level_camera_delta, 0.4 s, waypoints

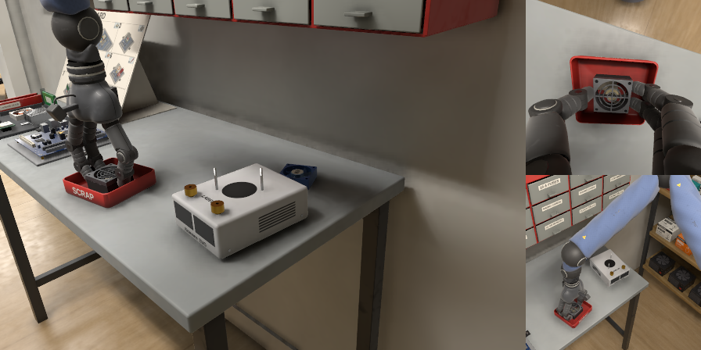R -308 347 765, -2 100 2, -83 -2 56, 58, tips 0 -43 177, 15 38 179, -15 38 179. Base. Camera 1140, -2 43 90, 100 5 0

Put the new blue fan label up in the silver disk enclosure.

R500500500500500500509t500498500i500506500m500506500 B500500500
